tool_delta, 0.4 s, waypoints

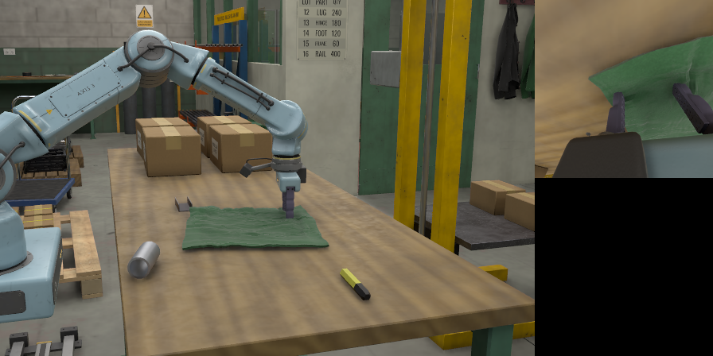R 43 353 1291, 0 100 0, 8 0 -100, 60. Base. Camera 369, 0 21 98, 100 0 0

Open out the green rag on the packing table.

R488512448500500500500 B500500500
